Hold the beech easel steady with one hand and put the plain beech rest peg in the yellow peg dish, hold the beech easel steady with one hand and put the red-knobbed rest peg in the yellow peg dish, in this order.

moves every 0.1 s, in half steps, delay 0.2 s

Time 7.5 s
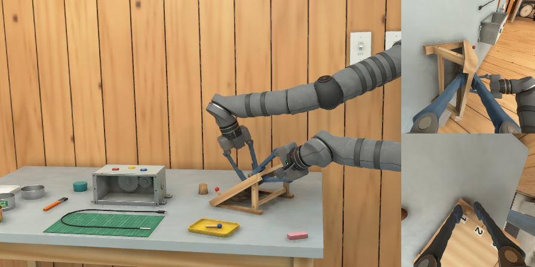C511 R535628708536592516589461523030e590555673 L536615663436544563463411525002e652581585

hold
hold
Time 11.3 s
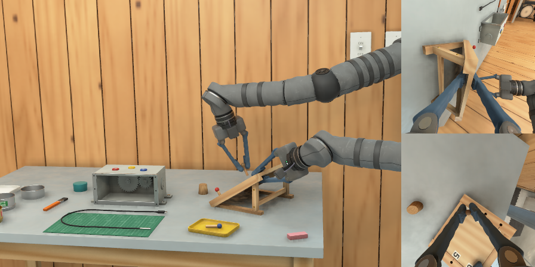C511 R529619704531595511593468520006e588549672 L535615663436545563462411525002e651581585

R444478373482526530500
R443488369480528531500
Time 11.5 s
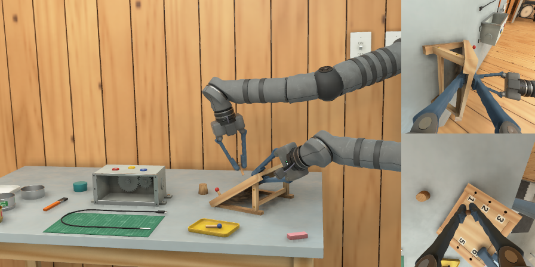C511 R525616695524597507596475515006e589547667 L535615663436545563462411525002e651581585

R443496369480526531500
R443506369478528531500
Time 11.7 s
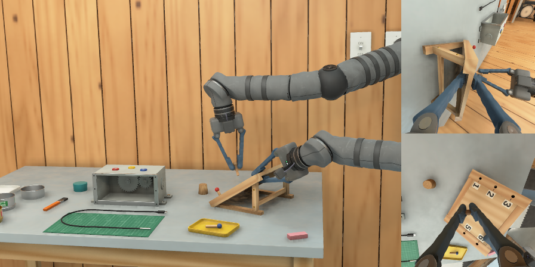C511 R520614683514599499599486508006e591546661 L535615663436545563462411525002e651581585

R443514369478528529500
R443524369476528530500
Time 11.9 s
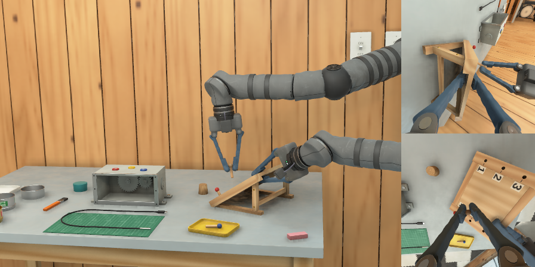C511 R517614675508600495600492502006e592546659 L535615663436545563462411525002e651581585

R444532371476526530500
R444540373475526528500
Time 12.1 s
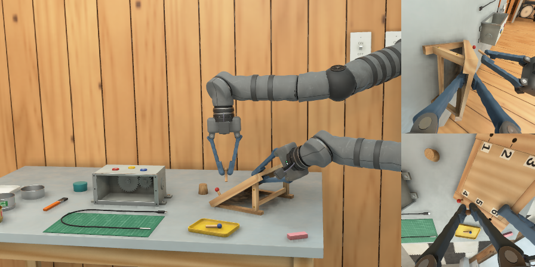C511 R512614664500599489600500495006e594546655 L535615663436545563462411525002e651581585

R445548375475524528500
R448554380475524526500
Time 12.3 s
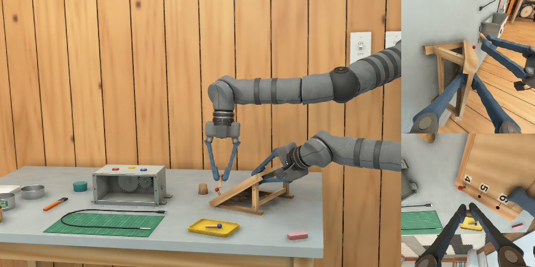C511 R508616654491598483599507488006e596548653 L535615663436545563462411525002e651581585

R451560388474522524500
R459560406478520519500
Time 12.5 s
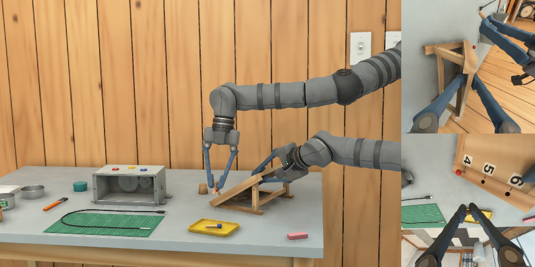C511 R504620644483596477597512480006e598549651 L535615663436545563462411525002e651581585

R468558429483514516500
R481550457488510511500
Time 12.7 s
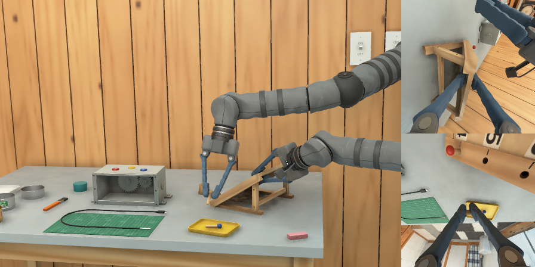C511 R500624635476593473595517474006e598551651 L535615663436545563462411525002e651581585

R490542480
R494530493
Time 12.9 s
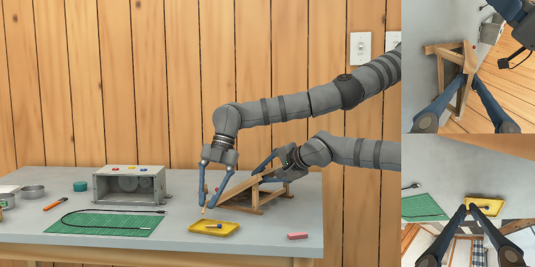C511 R498629628471590469593519468006e598553652 L535615663436545563462411525002e651581585

R498520498
R500512500
